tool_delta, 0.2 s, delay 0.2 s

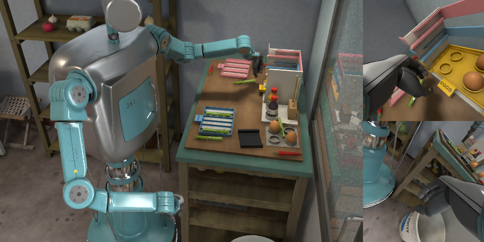R -54 1153 948, 0 100 0, 41 0 91, 19, tips 15 30 124, 24 64 125, 6 64 126. L 363 937 1673, 16 98 -9, -48 0 -88, 32, tips 15 -24 124, 24 -70 125, 6 -71 125. Base. Camera 1836, -2 59 81, 100 3 0

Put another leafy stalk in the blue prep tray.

R500500500500500500501t500500500i500500500m500500500 L421475509506487449491t500496499i500502500m500503500 B500500500
